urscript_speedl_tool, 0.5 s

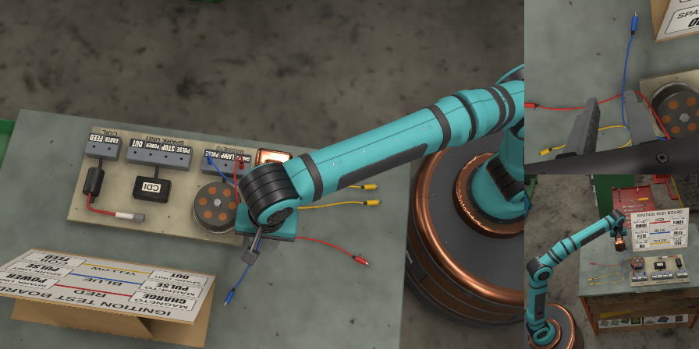R 23 1250 386, -2 100 -6, -99 -1 13, 28. Base. Camera 1436, 1 92 39, 100 -1 0

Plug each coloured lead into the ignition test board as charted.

speedl(in_tool([0.027, 0.045, 0.169, -0.19, 0.53, 0.59]), a=5)
rq_move(190)
set_base([0.000, 0.000, 0.000])
